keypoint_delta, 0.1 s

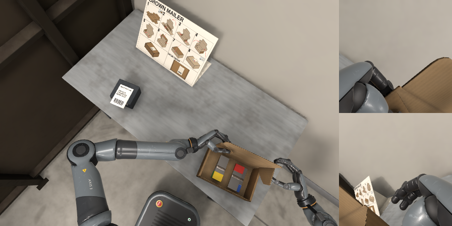R 443 842 33, -89 17 43, 43 -7 90, 60, tips 16 10 124, 27 86 125, 6 86 125, -16 86 121. L 257 831 128, 89 11 -44, -44 3 -90, 3, tips 17 -27 123, 23 -47 123, 6 -48 123, -13 -49 120. Base. Camera 1827, 1 95 31, 100 -1 0

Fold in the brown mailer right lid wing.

R477495507498500495502500506t502495500i500500500m500500500r500499500 L502507500502501505497501497t503466486i498519490m500512492r500505498 B500500500
